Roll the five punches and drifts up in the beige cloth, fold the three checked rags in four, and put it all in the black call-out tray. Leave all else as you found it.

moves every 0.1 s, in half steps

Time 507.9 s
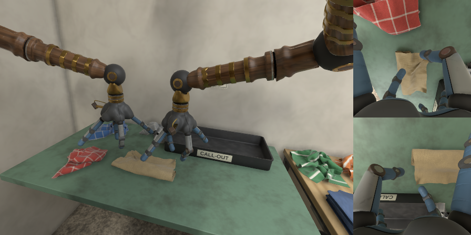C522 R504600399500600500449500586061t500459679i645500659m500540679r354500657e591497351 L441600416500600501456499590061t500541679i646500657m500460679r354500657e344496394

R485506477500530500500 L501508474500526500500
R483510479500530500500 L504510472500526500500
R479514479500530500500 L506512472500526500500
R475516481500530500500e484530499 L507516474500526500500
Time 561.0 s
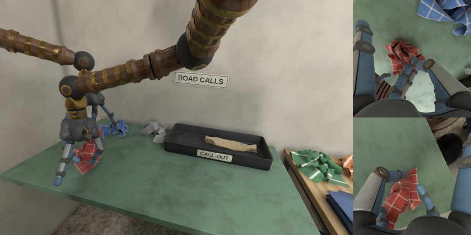C522 R415609390500600499400500508040t500470679i644500660m500529679r359500662e512503377 L405591430500600500499500600000t500509681i627500672m500489679r385500677e322487379

Rr494500495
hold
hold
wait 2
R498500500500506500500t500501500m500499500
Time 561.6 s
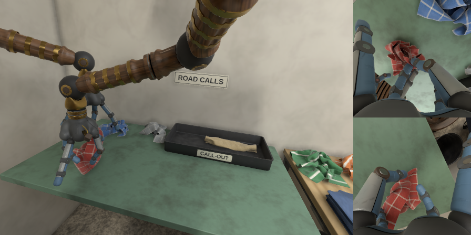C522 R415609390500600499400500508040t500470679i644500660m500529679r356500659e512503377 L405591430500600500499500600000t500509681i627500672m500489679r385500677e322487379

R496502502502512500500
R492506504502520500500e486506497
R490510503500528502500e484506497
R488510505500530502500e484512493
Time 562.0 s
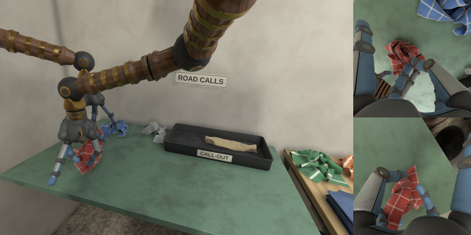C522 R413611392500600499403500522038t500471679i644500660m500529679r356500659e510504377 L405591430500600500499500600000t500509681i627500672m500489679r385500677e322488379

R490510505502530500500
R492510502502530500500
R494508502502530500500
R496508502500530500500
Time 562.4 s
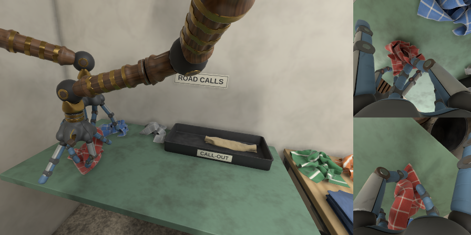C522 R410613393500600500411500545038t500471679i644500660m500529679r356500659e507508375 L405591430500600500499500600000t500509681i627500672m500489679r385500677e322487379

R496512500500528502500
R500520500502522502500e492514494
R502526498502514500500
R500522498500508500500
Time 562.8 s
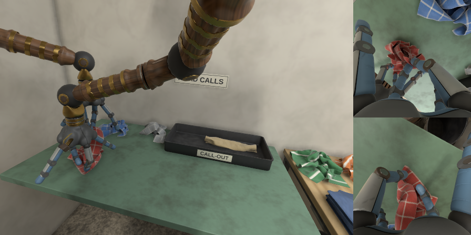C522 R410618393500600500419500559038t500471679i644500660m500529679r356500659e506511373 L406591430500600500499500600000t500509681i627500672m500489679r385500677e322488379

R500516498500504500500
hold
R502500496
hold
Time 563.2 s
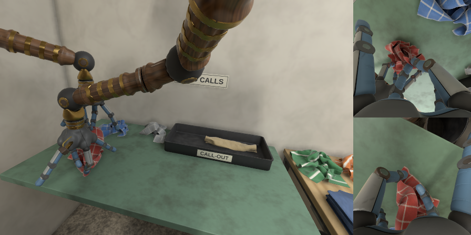C522 R410620394500600500421500561038t500471679i644500660m500529679r356500659e506512373 L405591430500600500499500600000t500509681i627500672m500489679r385500677e322488379

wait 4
R502502498
R502504498
R500504496
hold
hold
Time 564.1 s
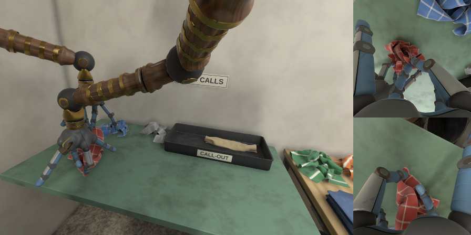C522 R410620393500600500421500561037t500472678i644500660m500528679r356500659e505512372 L406591430500600500499500600000t500509681i627500672m500489679r385500677e322488379

R502504498t500501501i502500498m501498500
Rt500504500m501495500
hold
Rt500504500i503500497m500495500
Rt500504500m500495500
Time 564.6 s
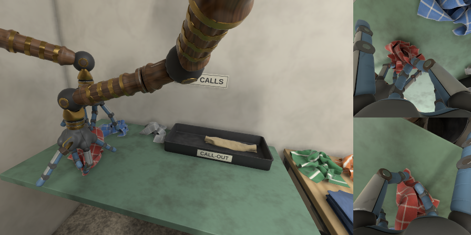C522 R410620394500600500421500561027t500476678i642500661m500523679r356500659e505512372 L406591430500600500499500600000t500509681i627500672m500489679r385500677e322488379

Rt500503501m500496500
Rt500503501m500496500
Rt500503501m500496501
Rt500504501m500496501
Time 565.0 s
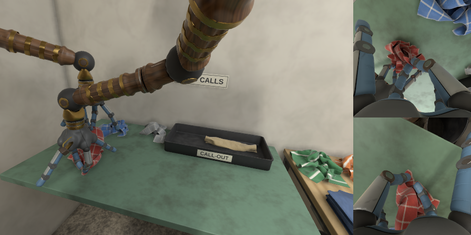C522 R410620393500600500421500561015t500482678i642500661m500517679r356500659e505512372 L406591430500600500499500600000t500509681i627500672m500489679r385500677e322488379

Rt500504500m500495500
Rt500504500m500495500
Rt500504500m500495500
Rt500504501m500495500
